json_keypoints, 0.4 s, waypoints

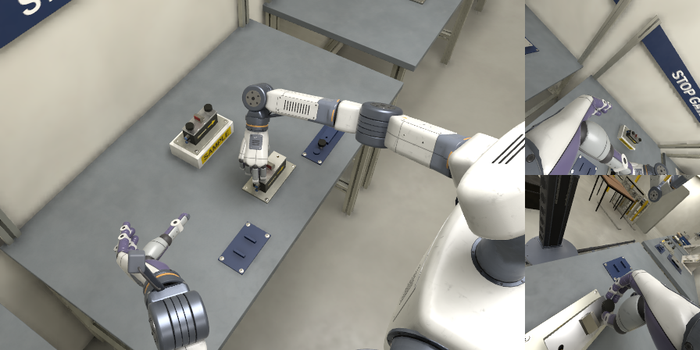R 605 -227 80, 0 0 -100, -45 89 0, 22, tips 15 27 124, 24 64 125, 7 64 125, -10 40 66, -21 39 60. L 555 182 442, 40 -88 -25, -79 -47 39, 96, tips 15 12 123, 21 -106 124, 4 -106 125, -13 -107 122, -28 -104 102. Camera 168 422 1175, 32 -48 -82, -84 -55 0
{"right": {"points": [604.9, -226.6, 199.6, 614.4, -245.6, 79.6, 595.4, -208.0, 79.5], "thumb": [14.9, 27.2, 124.5], "index": [23.7, 64.2, 125.2], "middle": [6.5, 64.5, 124.9], "ring": [-9.8, 40.3, 66.0], "little": [-21.3, 39.3, 59.6]}, "left": {"points": [506.5, 288.1, 471.8, 508.8, 155.0, 465.0, 600.6, 209.5, 419.5], "thumb": [15.0, 12.0, 123.1], "index": [21.1, -105.6, 124.2], "middle": [4.0, -106.2, 125.3], "ring": [-12.6, -106.9, 121.5], "little": [-28.2, -104.4, 102.2]}}

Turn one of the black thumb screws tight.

{"right": {"points": [604.1, -227.6, 199.8, 601.4, -238.3, 79.8, 607.5, -217.9, 79.7], "thumb": [19.1, 61.7, 110.4], "index": [21.5, 48.3, 120.0], "middle": [5.5, 49.6, 118.7], "ring": [-9.8, 40.3, 63.0], "little": [-21.3, 39.3, 56.7]}, "left": {"points": [506.1, 287.6, 472.5, 508.5, 154.5, 465.6, 600.2, 209.0, 420.2]}}
